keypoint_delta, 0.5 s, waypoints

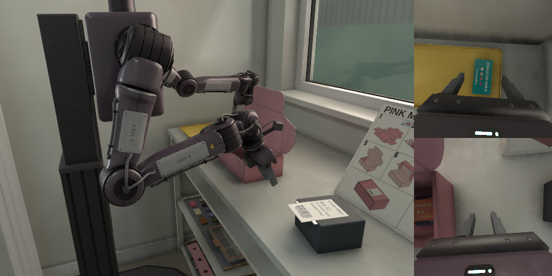R 179 426 845, 40 90 14, 34 -1 -94, 35. L 173 405 1569, -13 91 40, 95 0 31, 86. Base. Camera 477, -1 32 95, 100 3 0

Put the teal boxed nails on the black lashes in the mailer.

R500501500500500500500500500 L502540500485501495515501506 B500500500
